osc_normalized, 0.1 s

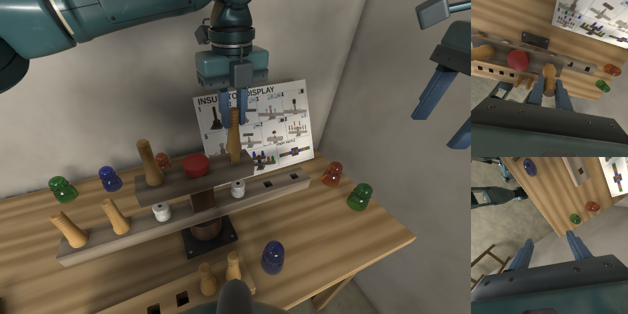R 372 -297 377, 1 0 -100, 100 -1 1, 66. L 466 4 332, 0 -1 -100, 40 -91 1, 21. Base. Head 0 40. Camera 114 0 533, 76 0 -64, 0 -100 0

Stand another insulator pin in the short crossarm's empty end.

[0.000, 0.000, 0.000, 0.000, 0.000, 0.000, -0.19, -0.003, 0.001, -0.051, 0.000, 0.000, 0.000, 0.72, 0.000, 0.000, 0.000, 0.000, 0.000]
